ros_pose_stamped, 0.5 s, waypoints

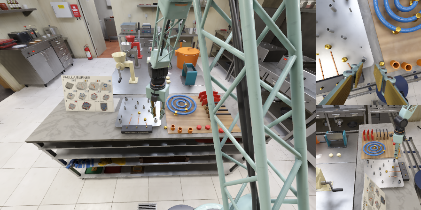R 633 194 122, 0 0 -100, -40 -92 0, 38. Camera 64 208 726, 75 -2 -67, -3 -100 0
pose: {position: {x: 0.6334, y: 0.1940, z: 0.1221}, orientation: {x: -0.979, y: 0.203, z: -0.001, w: 0.002}}
gripper: {position: 0.0383}

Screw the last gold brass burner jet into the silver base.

pose: {position: {x: 0.6175, y: 0.1594, z: 0.1221}, orientation: {x: -0.984, y: -0.178, z: 0.001, w: 0.000}}
